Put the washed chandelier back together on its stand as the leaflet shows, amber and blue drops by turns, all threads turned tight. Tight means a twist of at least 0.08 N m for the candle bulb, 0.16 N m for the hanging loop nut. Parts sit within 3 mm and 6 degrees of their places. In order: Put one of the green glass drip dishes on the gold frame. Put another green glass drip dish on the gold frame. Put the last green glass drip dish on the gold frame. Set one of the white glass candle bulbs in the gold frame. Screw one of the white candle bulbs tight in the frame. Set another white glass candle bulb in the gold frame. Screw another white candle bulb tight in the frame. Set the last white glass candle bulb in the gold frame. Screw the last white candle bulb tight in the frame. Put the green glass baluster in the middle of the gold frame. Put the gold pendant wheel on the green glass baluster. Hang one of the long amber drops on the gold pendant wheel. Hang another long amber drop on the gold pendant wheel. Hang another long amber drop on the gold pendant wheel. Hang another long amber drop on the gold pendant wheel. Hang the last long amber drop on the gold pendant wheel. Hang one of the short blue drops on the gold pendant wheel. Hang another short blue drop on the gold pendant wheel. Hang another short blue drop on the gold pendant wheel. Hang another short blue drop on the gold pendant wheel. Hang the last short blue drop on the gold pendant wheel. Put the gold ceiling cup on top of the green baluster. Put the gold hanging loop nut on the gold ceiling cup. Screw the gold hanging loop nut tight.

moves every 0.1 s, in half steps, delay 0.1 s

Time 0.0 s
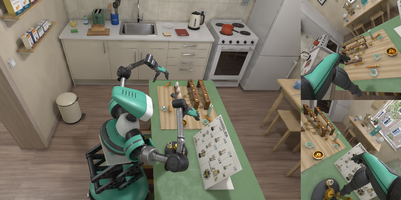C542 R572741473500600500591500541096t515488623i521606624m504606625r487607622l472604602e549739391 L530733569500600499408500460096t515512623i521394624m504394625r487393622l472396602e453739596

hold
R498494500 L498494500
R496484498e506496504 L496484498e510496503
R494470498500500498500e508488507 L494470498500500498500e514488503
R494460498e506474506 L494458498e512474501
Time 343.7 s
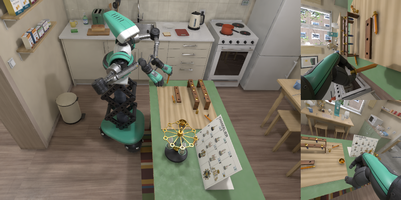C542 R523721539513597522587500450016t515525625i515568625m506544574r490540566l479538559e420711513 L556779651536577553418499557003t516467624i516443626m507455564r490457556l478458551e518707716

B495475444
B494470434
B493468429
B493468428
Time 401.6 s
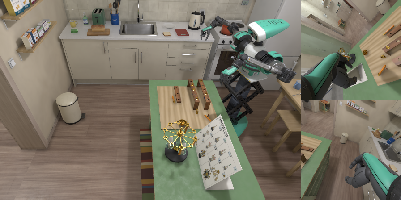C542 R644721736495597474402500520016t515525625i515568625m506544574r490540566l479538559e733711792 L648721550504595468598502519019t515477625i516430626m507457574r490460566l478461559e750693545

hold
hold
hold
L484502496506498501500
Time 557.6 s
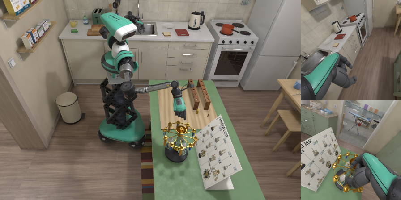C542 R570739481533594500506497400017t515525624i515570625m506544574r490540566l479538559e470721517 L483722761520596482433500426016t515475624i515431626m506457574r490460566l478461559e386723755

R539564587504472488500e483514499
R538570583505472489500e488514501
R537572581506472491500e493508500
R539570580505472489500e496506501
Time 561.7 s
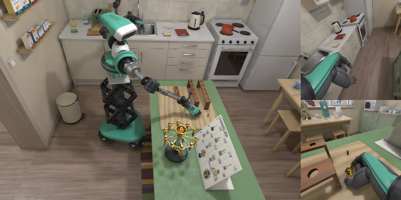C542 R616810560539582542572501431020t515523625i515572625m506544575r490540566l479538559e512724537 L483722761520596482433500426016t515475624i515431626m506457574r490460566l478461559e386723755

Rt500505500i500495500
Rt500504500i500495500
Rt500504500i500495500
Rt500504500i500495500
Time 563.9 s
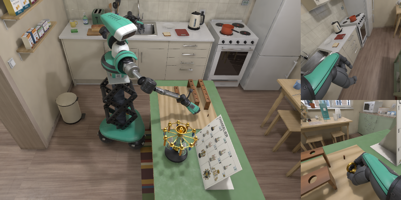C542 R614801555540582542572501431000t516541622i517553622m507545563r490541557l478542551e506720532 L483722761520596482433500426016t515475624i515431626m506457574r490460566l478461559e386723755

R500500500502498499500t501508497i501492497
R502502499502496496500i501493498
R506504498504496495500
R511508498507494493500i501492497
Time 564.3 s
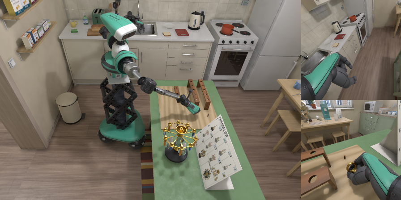C542 R614801555540581544574500432000t516542621i517552623m507545563r490543556l478542551e506720532 L483722761520596482433500426016t515475624i515431626m506457574r490460566l478461559e386723755

R513510501509490489500t501509497
R512514499509490489500
R512514499509490489500
R513512501509490489500t501510497
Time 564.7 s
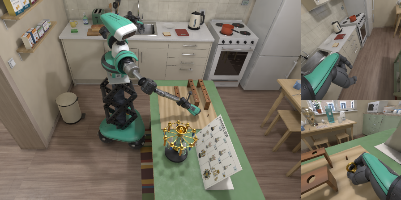C542 R617803556542575551578499437000t516542622i517552623m507545563r490543556l478542551e506724533 L483722761520596482433500426016t515475624i515431626m506457574r490460566l478461559e386723755

R513514501511488491500
R514512503511490491500t501507498i501494498
R511514498509492489500t501506498i501495498
R506516494506494491500t501505499i501495499
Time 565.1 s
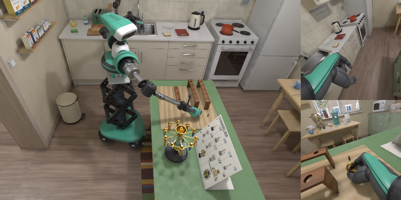C542 R619806557543568560582498443000t516542622i517553623m507545563r490543556l478542551e505734535 L483722761520596482433500426016t515475624i515431626m506457574r490460566l478461559e386723755

R502516492504496495500t501507498i501494498
R503512498t501505498i501495498
R501514502t500502499i500498499
R501508502502502499500t500504499i500496499
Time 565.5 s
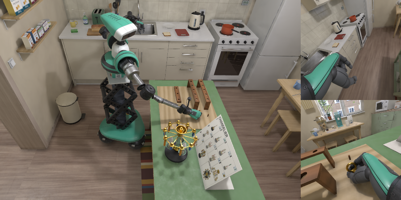C542 R620810556543565562584497445000t516542623i517553623m507545563r490543556l478542551e504740536 L483722761520596482433500426016t515475624i515431626m506457574r490460566l478461559e386723755

Rt500502500i500498500
R500500500
Rt500503499i500497499m500500501
Rt500501501i500500501m499499512r500497510l501497508
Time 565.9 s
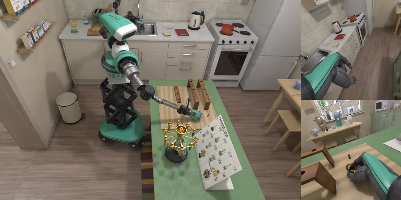C542 R620811556544565563583497445000t515541623i517553624m507545563r490543556l478542551e504741537 L483722761520596482433500426016t515475624i515431626m506457574r490460566l478461559e386723755

Rt500490501i499509501
Rt500484501i499516501
Rt500478500i499523499r500500502
Ri499516500m500500501r500500501l500500501
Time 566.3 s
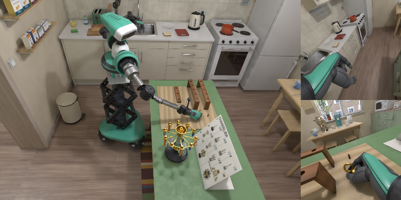C542 R620811556544565563583497444003t515534624i516561625m506544574r490540565l479539559e504741537 L483722761520596482433500426016t515475624i515431626m506457574r490460566l478461559e386723755

Ri499507500
Rt500497500
hold
hold
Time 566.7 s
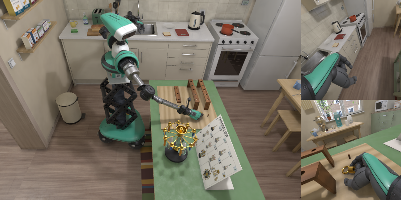C542 R620811556544565563583497444027t515518624i515576625m506544575r490540566l479539560e504741537 L483722761520596482433500426016t515475624i515431626m506457574r490460566l478461559e386723755

Rt500501500
hold
hold
hold
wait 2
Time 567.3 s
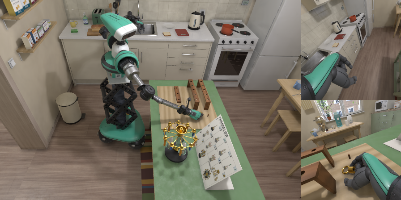C542 R620811556544565563583497444026t515518624i515576625m506544575r490540566l479539560e504741537 L483722761520596482433500426016t515475624i515431626m506457574r490460566l478461559e386723755

hold
hold
Re506490501
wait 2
R499502498e504490499
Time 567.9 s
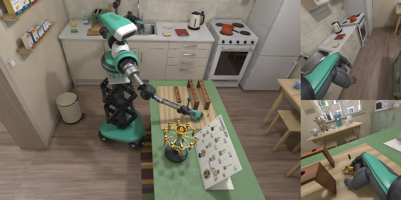C542 R620811556544565563583497445026t515518624i515576625m506544575r490540566l479539560e505740537 L483722761520596482433500426016t515475624i515431626m506457574r490460566l478461559e385723755

Re507488500
hold
R498500501
Re508486502
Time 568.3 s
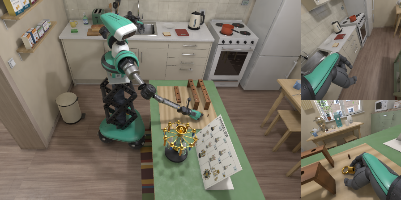C542 R620811556544564562583497444026t515518624i515576625m506544575r490540566l479539560e506738537 L483722761520596482433500426016t515475624i515431626m506457574r490460566l478461559e386723755

hold
hold
Re508490502
hold
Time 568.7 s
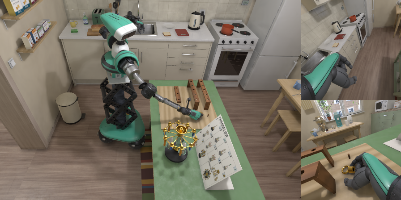C542 R620811556544565562583497445026t515519624i515576625m506544575r490540566l479539560e507736537 L483722761520596482433500426016t515475624i515431626m506457574r490460566l478461559e385723755

hold
hold
R500500500496500505500
R502498499491500508500
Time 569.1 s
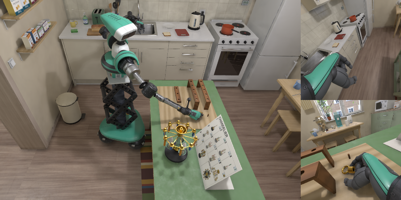C542 R620811556543565562583497445026t515519624i515576625m506544575r490540566l479539560e508735537 L483722761520596482433500426016t515475624i515431626m506457574r490460566l478461559e386723755

R503492498488500511500
R503492498484500513500
R505492497484500516500
R506496498482500517500e533452521
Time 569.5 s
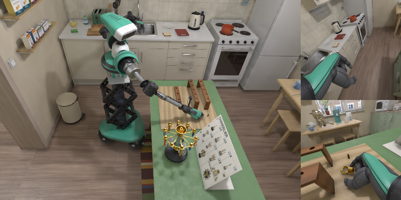C542 R620810555538573556583499445026t515519624i515576625m506544575r490540566l479539560e510731537 L483722761520596482433500426016t515475624i515431626m506457574r490460566l478461559e386723755

R505496497482500517500e537450526
R503500498483502514500e536454529
R502500496486502512500
R502498496489500509500e526468528
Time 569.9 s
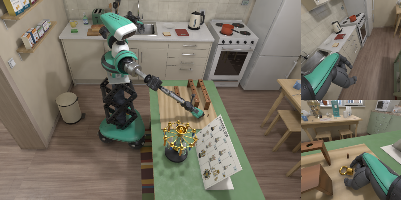C542 R621810554531583547583501444026t515519624i515576625m506544575r490540566l479539560e516722542 L483722761520596482433500426016t515475624i515431626m506457574r490460566l478461559e385723755

R499502496
R501498497497500502500
hold
hold
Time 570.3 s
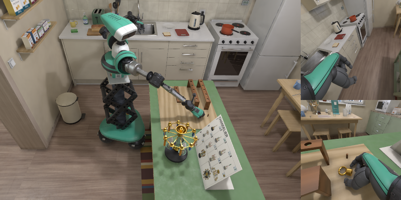C542 R622809554528585544583501444026t515519624i515576625m506544575r490540566l479539560e520718546 L483722761520596482433500426016t515475624i515431626m506457574r490460566l478461559e386723755

hold
R500500500
hold
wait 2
R501500502
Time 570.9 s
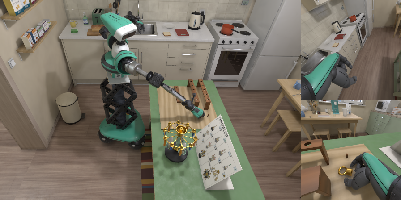C542 R621810554528585544583501444026t515519624i515576625m506544575r490540566l479539560e520718546 L483722761520596482433500426016t515475624i515431626m506457574r490460566l478461559e386723755

R501498502
hold
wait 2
Rt499505500i500495500
hold
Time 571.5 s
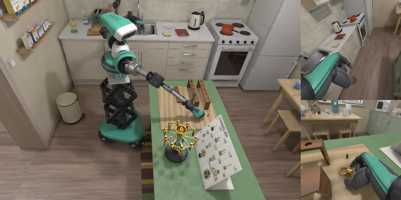C542 R622809554528586543583501444025t515519624i515575625m506544575r490540566l479539560e520718546 L483722761520596482433500426016t515475624i515431626m506457574r490460566l478461559e386723755

Ri500495500
Rt500504500i500495500
Rt500504500i500495500
Rt500504500i500495500
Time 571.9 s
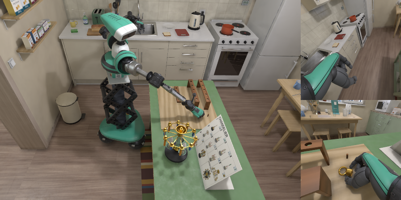C542 R622809554528586543583501444016t515525624i515569625m506543575r490540566l479539560e520718546 L483722761520596482433500426016t515475624i515431626m506457574r490460566l478461559e386723755

Rt500504500i500495500
Rt500504500i500495500
Rt500504500i500495500
Rt501500500i500499500
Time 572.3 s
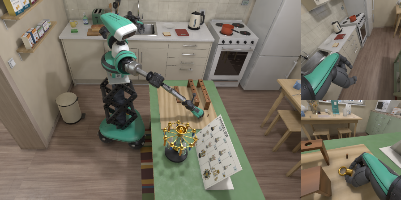C542 R622809554528586543583501444010t515528625i515564626m506544575r490540566l479539560e520718546 L483722761520596482433500426016t515475624i515431626m506457574r490460566l478461559e386723755

Rt501505498i501495498m500500499r500500499l500500499
Rt501510497i501490497m500500497r500500497l500500498
Rt501513496i502488496l501500497
Rm500500497r500500497
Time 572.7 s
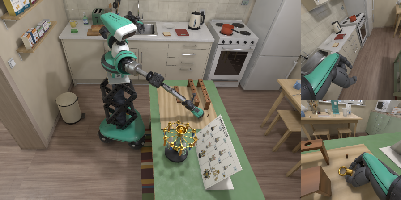C542 R622809554528586543583501444008t515530624i515562625m506544572r490540564l479539558e520718546 L483722761520596482433500426016t515475624i515431626m506457574r490460566l478461559e386723755

Rt501513497m500500497r500500497l501501497
Rt501512497m500500497r500500497
R500496500m500500497r500500497l500500498
R500492500m500500497r500500497l500500498
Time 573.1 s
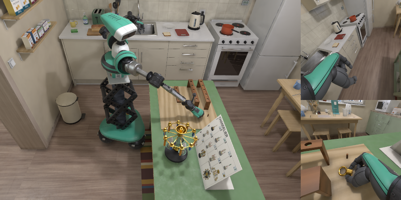C542 R622809554528586543583501444008t515530624i516562625m506544569r490540560l479540555e520718546 L483722761520596482433500426016t515475624i515431626m506457574r490460566l478461559e386723755

R500488500
R500486500m500500497r500501497l500501498
R500490500
R500494500i501489497m500500497l500501498
